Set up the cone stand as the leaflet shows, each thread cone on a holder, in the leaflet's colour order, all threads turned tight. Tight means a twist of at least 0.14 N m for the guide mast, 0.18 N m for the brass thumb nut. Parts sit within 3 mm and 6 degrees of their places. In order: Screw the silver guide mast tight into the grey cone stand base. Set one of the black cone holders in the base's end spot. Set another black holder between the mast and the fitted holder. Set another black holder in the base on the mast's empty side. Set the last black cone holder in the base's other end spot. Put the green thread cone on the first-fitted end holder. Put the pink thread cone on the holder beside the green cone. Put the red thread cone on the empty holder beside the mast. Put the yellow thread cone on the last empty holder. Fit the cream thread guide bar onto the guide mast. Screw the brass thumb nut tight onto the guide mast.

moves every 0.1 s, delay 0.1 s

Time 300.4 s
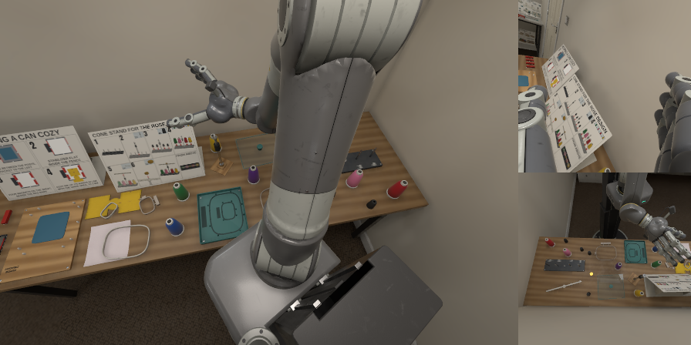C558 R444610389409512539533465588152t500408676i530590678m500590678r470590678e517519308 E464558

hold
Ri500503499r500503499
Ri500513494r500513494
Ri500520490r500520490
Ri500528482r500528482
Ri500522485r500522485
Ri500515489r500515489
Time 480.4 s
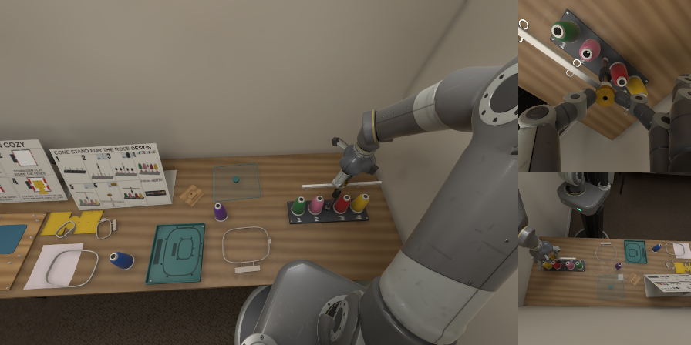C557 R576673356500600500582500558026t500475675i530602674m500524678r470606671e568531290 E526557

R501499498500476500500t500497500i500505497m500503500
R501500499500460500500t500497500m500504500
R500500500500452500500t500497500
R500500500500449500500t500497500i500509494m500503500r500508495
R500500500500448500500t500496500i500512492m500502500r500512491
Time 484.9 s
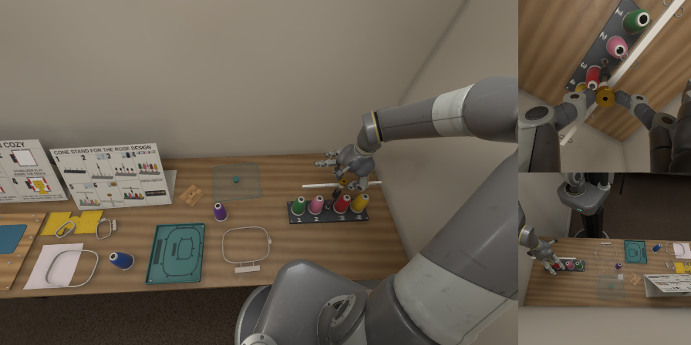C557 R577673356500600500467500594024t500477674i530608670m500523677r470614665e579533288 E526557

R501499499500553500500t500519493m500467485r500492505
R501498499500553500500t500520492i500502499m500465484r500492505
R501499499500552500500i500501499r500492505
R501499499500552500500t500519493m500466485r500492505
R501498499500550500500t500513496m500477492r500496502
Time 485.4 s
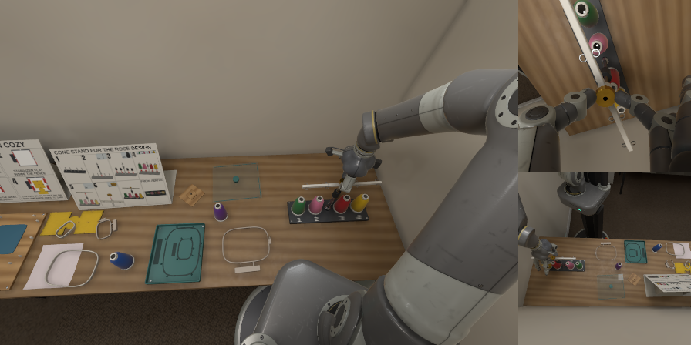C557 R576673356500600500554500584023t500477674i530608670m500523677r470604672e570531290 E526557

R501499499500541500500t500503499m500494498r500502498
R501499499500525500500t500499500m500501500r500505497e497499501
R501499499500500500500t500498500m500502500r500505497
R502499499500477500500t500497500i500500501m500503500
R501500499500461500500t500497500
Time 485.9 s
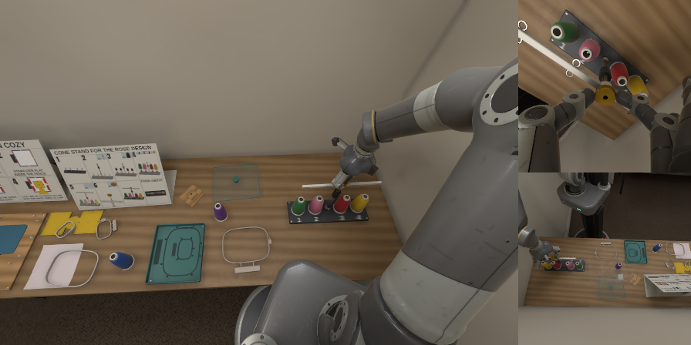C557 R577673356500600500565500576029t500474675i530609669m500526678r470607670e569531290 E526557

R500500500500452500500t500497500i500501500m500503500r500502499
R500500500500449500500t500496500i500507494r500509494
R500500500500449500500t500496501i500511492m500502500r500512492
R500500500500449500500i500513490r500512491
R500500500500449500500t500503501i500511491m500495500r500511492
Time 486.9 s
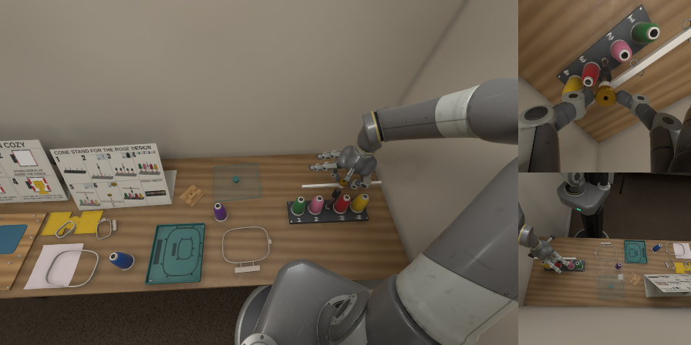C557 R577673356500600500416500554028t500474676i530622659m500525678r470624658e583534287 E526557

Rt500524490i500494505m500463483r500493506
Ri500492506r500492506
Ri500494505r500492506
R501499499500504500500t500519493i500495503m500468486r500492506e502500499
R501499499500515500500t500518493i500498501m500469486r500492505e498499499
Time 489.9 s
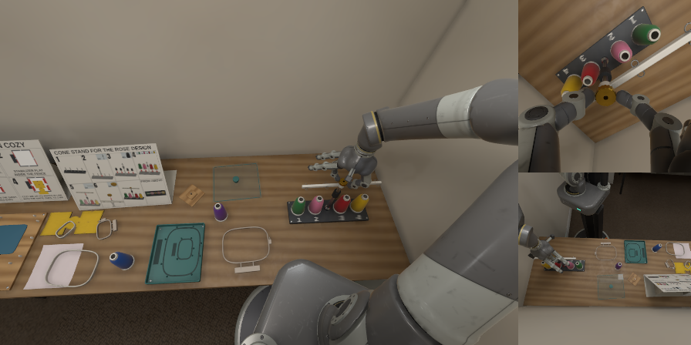C557 R577673356500600500422500562026t500475675i530624658m500525678r470624658e583534287 E526557

R500499499500540500500t500521491i500493506m500465484r500493506
R501499499500549500500t500521492i500492506r500491507
R501499499500552500500t500519493i500492506m500468486r500492506
R501499499500552500500t500518493i500492506r500495503
R501499499500552500500i500492505m500470487r500498501
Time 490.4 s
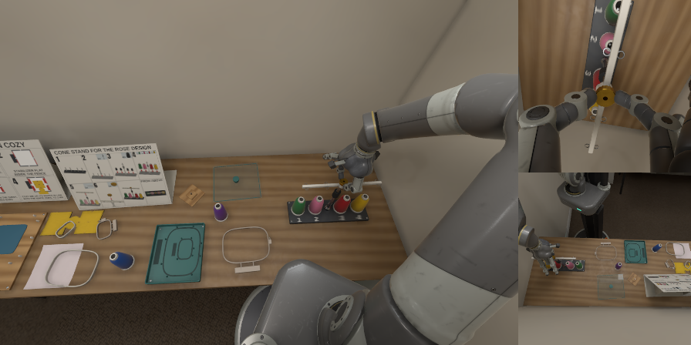C557 R577674356500600500498500600022t500477674i530612667m500523677r470608670e575532289 E526557

R501499499500552500500t500516494i500492505m500471488
R501499499500552500500i500493504m500472488r500503498
R501499499500548500500t500510496i500497502m500481493r500503498e489498502
R501499499500540500500t500503499i500502499m500495499r500502499
R501499499500525500500t500499500i500504497m500501500r500501499
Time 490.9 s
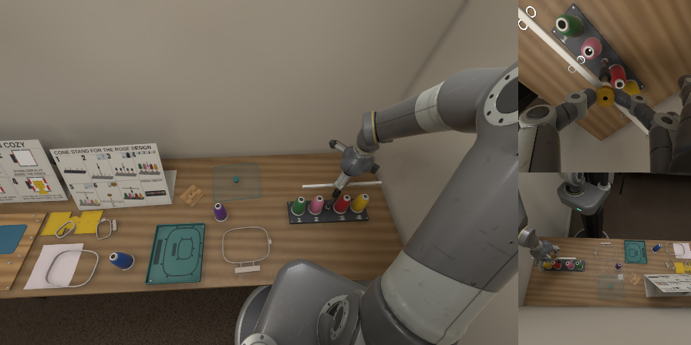C557 R576674356500600501578500563023t500476675i530604672m500523677r470603673e568531290 E526557

R501499499500500500500t500498500m500502500
R501499499500477500500t500497500m500503500
R501499499500462500500t500496500m500504500
R500500500500453500500t500496500i500503499r500503498
R500500500500450500500i500504498r500504498
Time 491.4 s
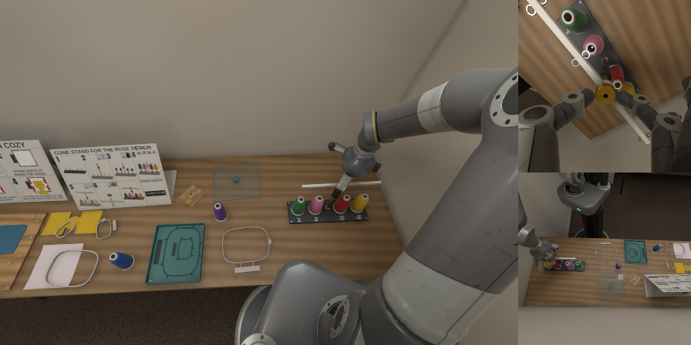C557 R577673356500600500532500595034t500472675i530610668m500528678r470606671e572531289 E526557

R500500500500450500500t500497500i500509494r500510493
R500500500500450500500i500510492m500501500r500514490
R500500500500449500500t500503501i500513490m500496500r500515488
R501500500500449500500t500503501e518505496
R501500500500453500500
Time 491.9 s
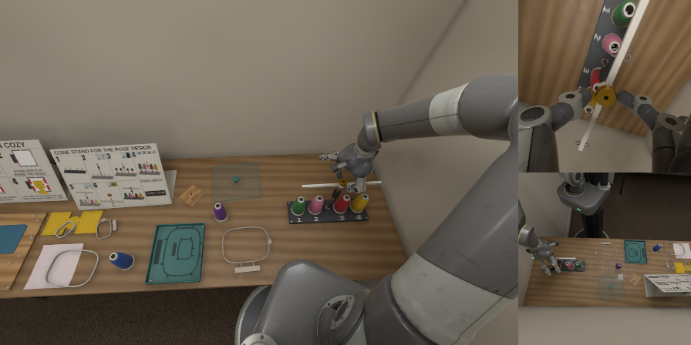C557 R577673356500600500446499584032t500471676i530623658m500526678r470622660e580533287 E526557

R501500500500462500500t500504500m500496500
R500500500500473500500t500504499i500499501m500494498r500500499
R500500500500487499500t500511496i500496503m500481493r500497503
Rt500519492i500493506m500468486r500494505
Rt500520491i500493506m500467485r500492506
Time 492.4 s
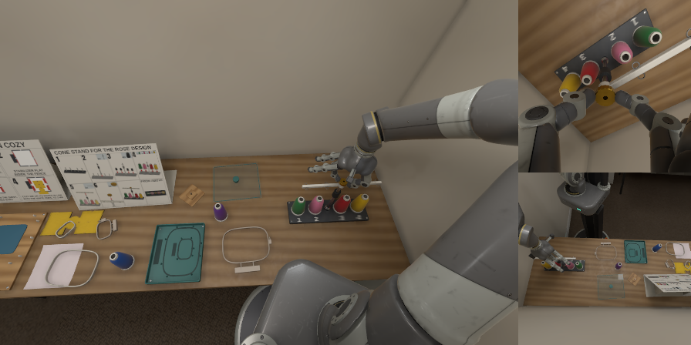C557 R577673356500600500416500554023t500476675i530620661m500523677r470619662e584534286 E526557

Rt500521492i500492506m500466485r500491507
R501499499500504500500t500520492i500492506m500468486r500492506
R500499499500515500500i500492506r500492505
R500499499500528500500t500518493i500492505m500469486r500494504
R500499499500540500500i500492505m500469487r500494503
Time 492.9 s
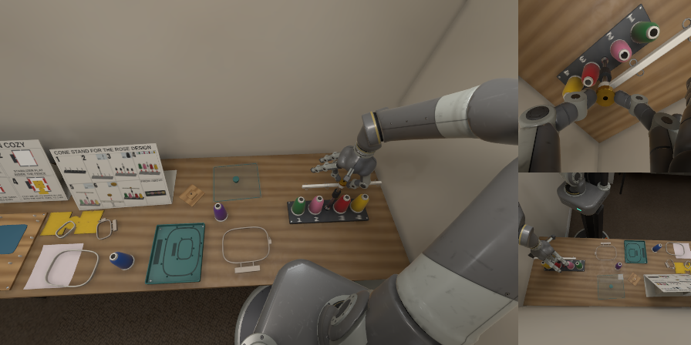C557 R577674356500600500430500572022t500477674i530610669m500523677r470608670e582533287 E526557

R500499499500548500500i500495503r500493504
R501499499500551500500i500494503m500470487
R501499499500551500500t500517494r500494503
R500499499500551500500m500471488
R501499499500552501500i500496502r500497501
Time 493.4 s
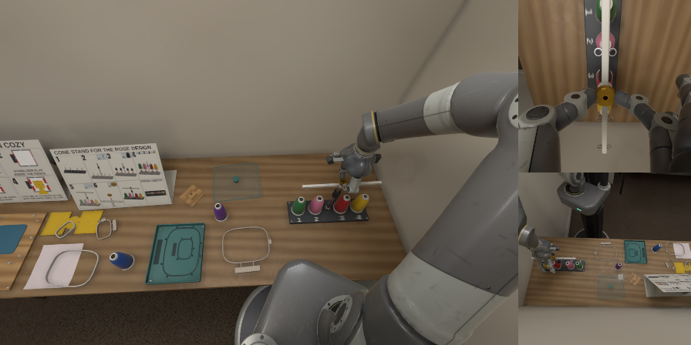C557 R576673356500600501518499598023t500477675i530601674m500523677r470599675e573531289 E526557

R501499499500552501500t500516494i500495502m500472489r500496501e490499502
R501499499499548500500t500511496i500497501m500481493r500498501
R501499499499539500500t500503499i500501499m500495499r500501500
R501499499500524500500t500499500i500504498m500501500r500503499
R501499499500499500500t500498500m500502500
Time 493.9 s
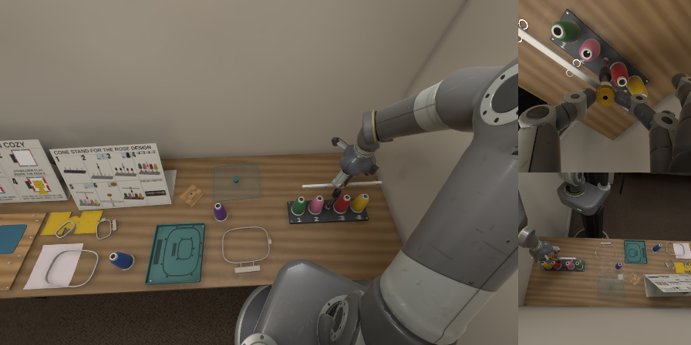C557 R577673356500600500582500557025t500475675i530599674m500524678r470598675e568531290 E526557

R501500499500477500500t500497500m500503500
R501500499500460500500t500496500m500504500
R500500500500451500500m500503500
R500500500500449500500t500496500i500511494m500502500r500512493
R500500500500448500500t500497500i500515490m500502500r500516490
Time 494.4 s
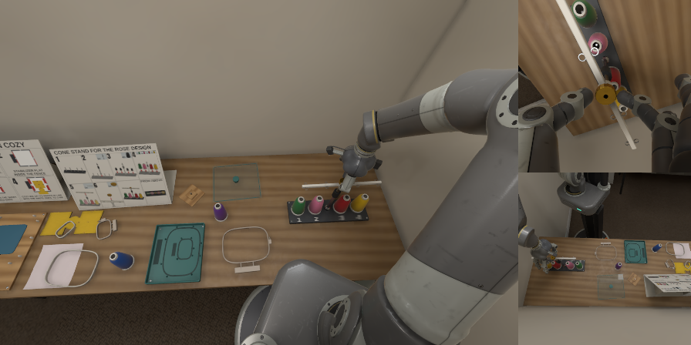C557 R577673356500600500521500598034t500471675i530602673m500528678r470601674e573531289 E526557

R500500500500448500500t500497500i500516489r500516490
R500500500500449500500t500504501i500516488m500496501r500517487e518504496
R501500500500449500500t500504500m500496500
R501500500500451500500m500495500
R500500500500461500500t500501500m500498499
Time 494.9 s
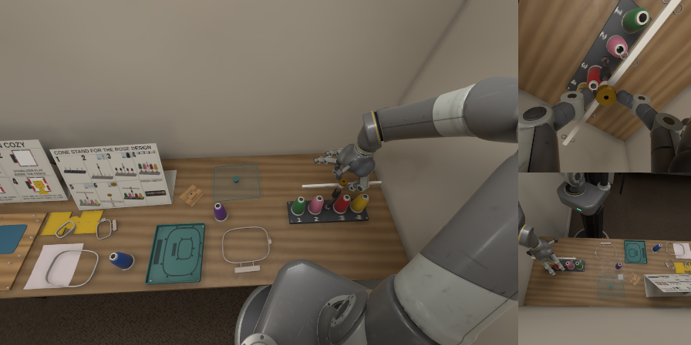C557 R577673356500600500424500565030t500473675i530624657m500526678r470624657e582534287 E526557

R500500500500477500500t500507498i500498502m500488496r500498502
R500500500500501500500t500515494i500494505m500475490r500494505
R500500499500524500500t500524490i500493506m500463482r500493506
R500499499500541500500i500492506m500464483r500492506
R501499499500550500500t500521492i500492506r500492506
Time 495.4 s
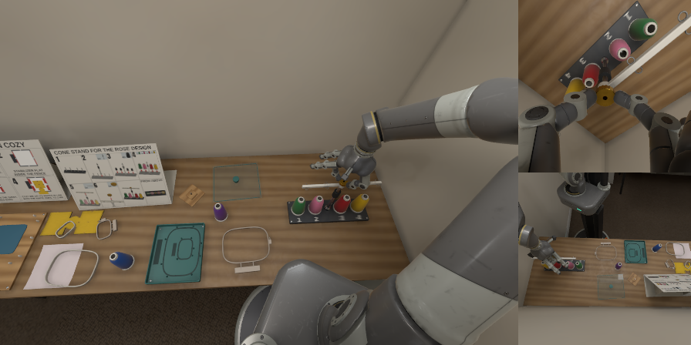C557 R577673356500600500448500585022t500477674i530616664m500522677r470616664e581533287 E526557

R501499499500553500500t500520492i500492506m500466484r500492506
R500499499500554500500t500519492i500492505m500467485r500492505
R501499499500553500500t500518493i500492505m500468486r500492505
R501499499500553500500i500492505m500469486r500492505
R501499499500553500500t500517494i500492505r500492505
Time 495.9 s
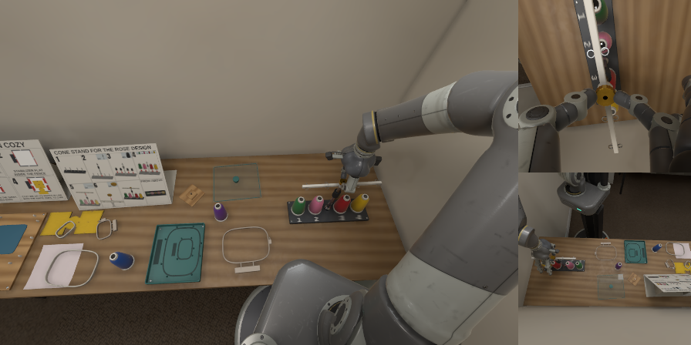C557 R577674356500600500535500594022t500477674i530606671m500522677r470606671e572531289 E526557

R501499499500550500500t500511496i500496502m500479492r500496502e489498502
R501499499500541500500t500503499i500502498m500495499r500502498
R501499499500526500500t500499500i500505497m500501500r500505497
R501499499500501500500t500498500i500505497m500502500r500505497
R500499499500478500500t500497500m500503500
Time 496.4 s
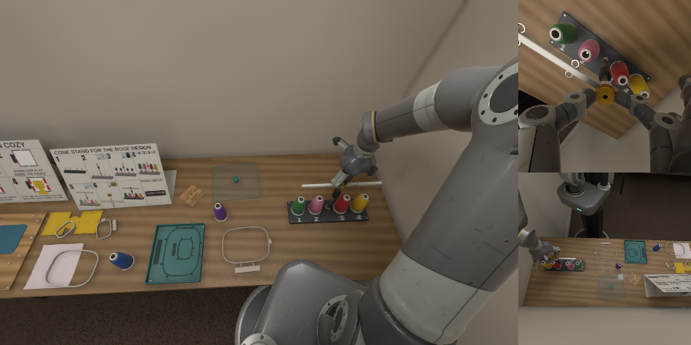C557 R577673356500600500576500565026t500475675i530606671m500525677r470606670e568531290 E526557

R500500500500462500500t500497500m500503500
R500500500500453500500t500497500
R501500500500450500500m500502500
R501500500500450500500i500502499r500502499
R500500500500450500500t500498500i500509494m500502500r500509494
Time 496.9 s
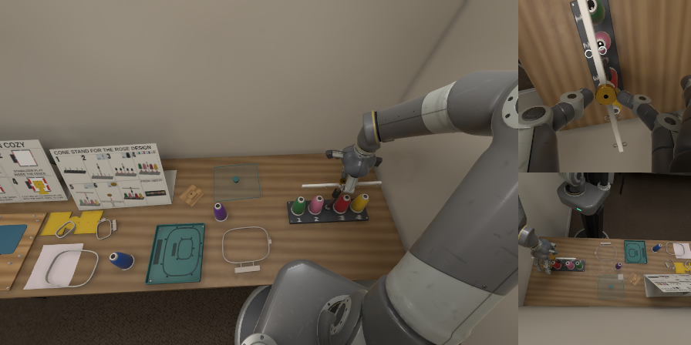C557 R577673356500600500504500600033t500472675i530607670m500528678r470607670e575532289 E526557

R500500500500449500500t500502501i500518487m500496500r500518487
R500500500500449500500
R501500500500453500500e517505496
R501500500500462500500t500503501m500496501
R500500500500474500500t500503499i500500499m500494498r500499501
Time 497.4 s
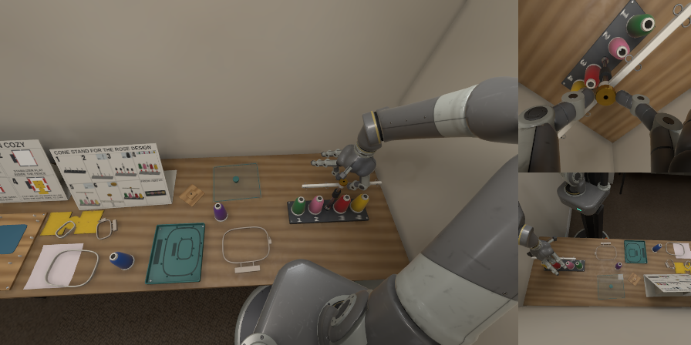C557 R577673356500600500420500560028t500474676i530624658m500526678r470624657e583534286 E526557

R500500499500487500500t500511496i500497502m500481493r500495504
Rt500517493i500493506m500471487r500493506
R500500499t500513495i500492506m500477491r500493506
Rt500515494i500493505m500473489r500492506
R500499499500504500500t500520492i500495504m500467485r500492506
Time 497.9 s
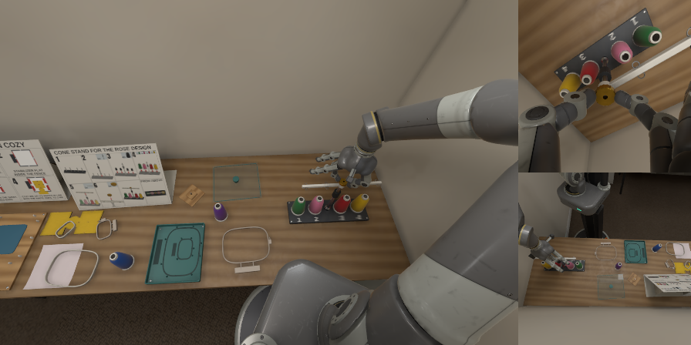C557 R577673356500600500416500554024t500476675i530610669m500523677r470617664e584534286 E526557

R500499499500513500500t500522491i500499501m500464483r500492506
R500499498500523500500t500524490i500501499m500462482r500492505
R500499498500533500500r500493505
R500499499500541500500i500499500r500496502
R500499499499543500500r500496502
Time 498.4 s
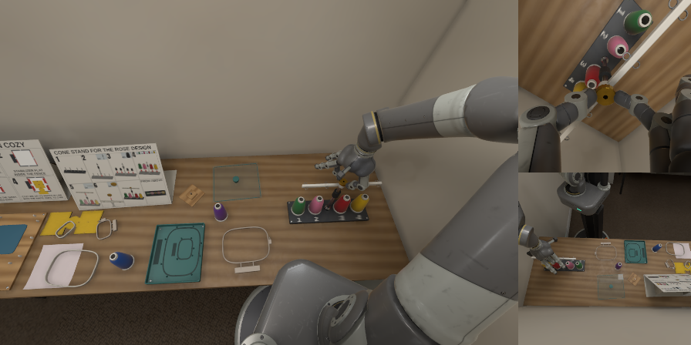C557 R577673356500600500459500591022t500478675i530604673m500522677r470606672e579533287 E526557

R500499499500541500500r500501499
R500499499500533500500
R500499499500524500500
R501499499500512500500
hold
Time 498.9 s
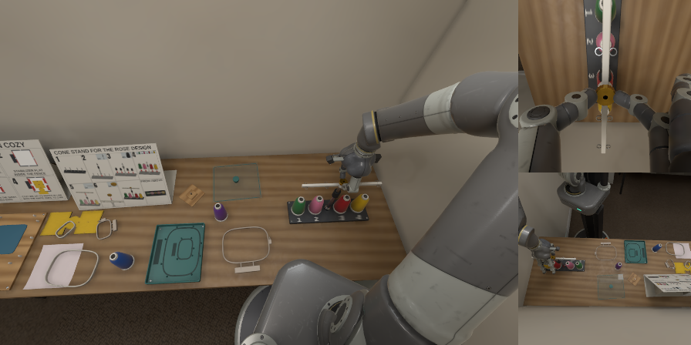C557 R577673356500600500502500600021t500478675i530602674m500522677r470603673e575532288 E526557

R501499499500501500500
hold
R500499499500503500500
R500499499500510500500
R500499499500515500500
R500499499500517500500
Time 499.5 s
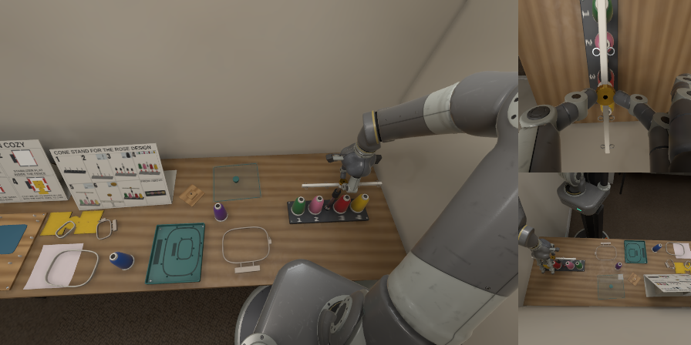C557 R577673356500600500514500599021t500478675i530602674m500522677r470603673e574531289 E526557

R500499499500516500500
R500500499500509500500
hold
hold
R500499500500509500500
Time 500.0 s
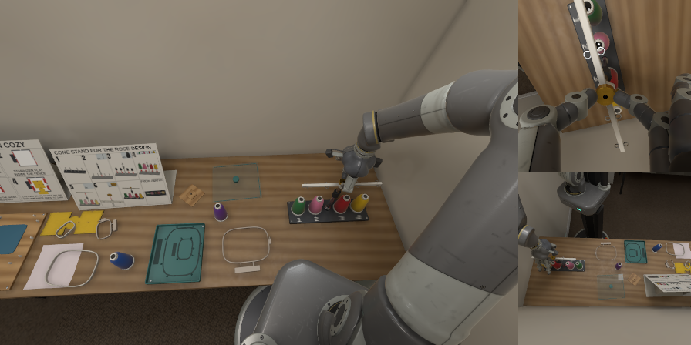C557 R577673356500600501527500596021t500478675i530602674m500522677r470603673e573531289 E526557

R500499500500516500500
R500500499500517500500
R500500499500517500500
R500500500500511500500
hold
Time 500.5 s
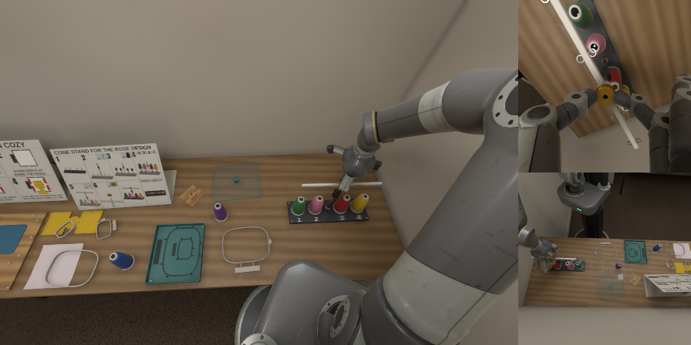C557 R576673356500600501551500586022t500478675i530602674m500522677r470603673e570531290 E526557

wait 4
R501501500
hold
hold
R500501500500508500500
R500501500500513500500e500501501
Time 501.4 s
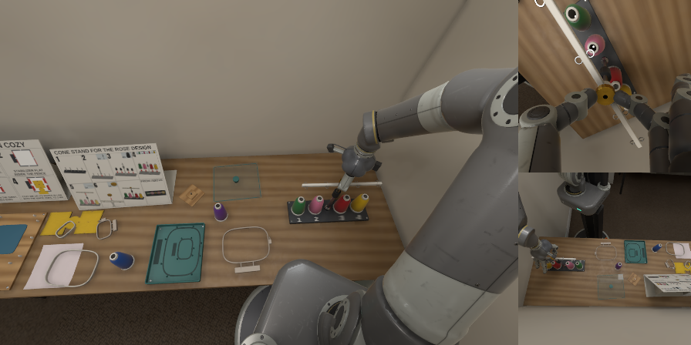C557 R577673356500600501556500583022t500478675i530602674m500522677r470603673e570531290 E526557

R500501500499515500500
R501501500499514500500
R500501500500510500500
hold
hold
